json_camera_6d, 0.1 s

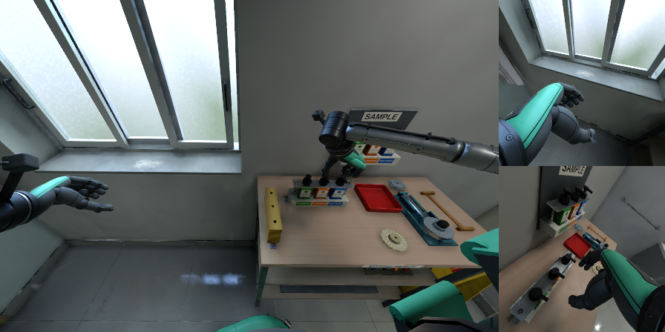R 288 23 553, -4 67 74, 98 -10 14, 64, tips 15 7 124, 24 86 125, 6 86 125, -10 40 66, -21 39 59. L -375 82 428, 41 38 83, 66 50 -56, 64, tips 15 -7 124, 21 -86 125, 4 -86 126, -12 -87 121, -28 -89 109. Base. Camera 600, 1 -76 -65
{"right": {"position": [0.288, 0.023, 0.553], "rotation": [-0.174, -0.739, 0.651, 0.984, -0.104, 0.144], "gripper": 0.064, "thumb": [0.015, 0.007, 0.124], "index": [0.024, 0.086, 0.125], "middle": [0.006, 0.086, 0.125], "ring": [-0.010, 0.040, 0.066], "little": [-0.021, 0.039, 0.059]}, "left": {"position": [-0.375, 0.082, 0.428], "rotation": [0.627, -0.778, 0.039, 0.660, 0.504, -0.557], "gripper": 0.064, "thumb": [0.015, -0.007, 0.124], "index": [0.021, -0.086, 0.125], "middle": [0.004, -0.086, 0.126], "ring": [-0.012, -0.087, 0.121], "little": [-0.028, -0.089, 0.109]}, "base": [0.000, 0.000, 0.000]}

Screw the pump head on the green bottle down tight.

{"right": {"position": [0.312, 0.020, 0.529], "rotation": [-0.314, -0.745, 0.589, 0.947, -0.200, 0.252], "gripper": 0.064, "thumb": [0.015, 0.007, 0.124], "index": [0.024, 0.086, 0.125], "middle": [0.006, 0.086, 0.125], "ring": [-0.010, 0.040, 0.065], "little": [-0.021, 0.039, 0.060]}, "left": {"position": [-0.375, 0.082, 0.428], "rotation": [0.627, -0.778, 0.040, 0.661, 0.504, -0.557], "gripper": 0.064, "thumb": [0.015, -0.007, 0.124], "index": [0.021, -0.086, 0.125], "middle": [0.004, -0.086, 0.126], "ring": [-0.012, -0.086, 0.121], "little": [-0.027, -0.089, 0.110]}, "base": [0.000, 0.000, 0.000]}
